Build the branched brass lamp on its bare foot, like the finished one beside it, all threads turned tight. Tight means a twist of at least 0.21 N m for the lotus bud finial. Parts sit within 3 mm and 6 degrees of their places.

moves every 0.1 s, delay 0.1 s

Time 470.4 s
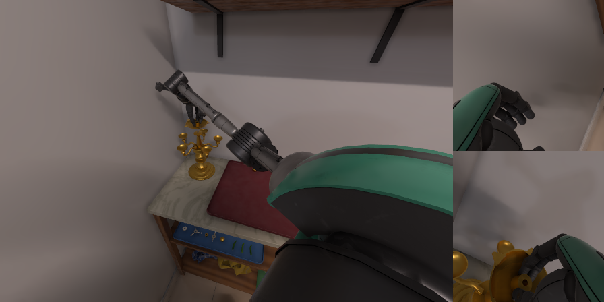C535 R466577415503600502539497592016t519530624i523562625m508562625r490543555l478541550e516558338 L415657232500600494569496427039t515480624i521426625m504426626r488425622l472424609e481598150 E454534

hold
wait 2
R501499500
hold
hold
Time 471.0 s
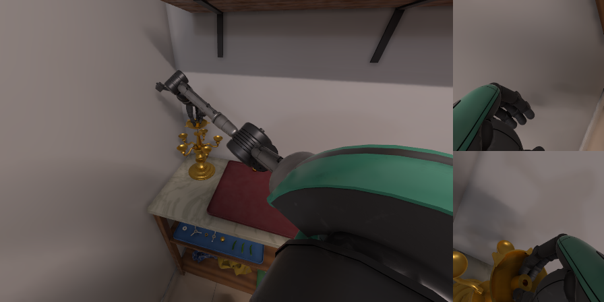C535 R466577415503600502539497592016t518530624i523562625m508562625r490543555l478541550e516558338 L415657232500600494569496427039t515480624i521426625m504426626r488425622l472424609e481598150 E454534

R500498499t500535484i498485494
hold
hold
R500502499500496500500
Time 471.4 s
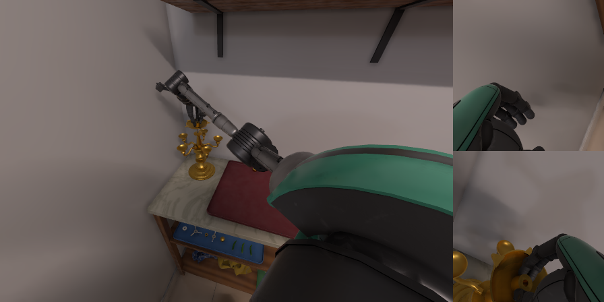C535 R466577415503600502539497592016t517530624i524561625m508562625r490543555l478541550e516558338 L415657232500600494569496427039t515480624i521426625m504426626r488425622l472424609e481598150 E454534

R500506499500491500500
R501509500500489500500
R501509500500488500500
R500507499500490500500
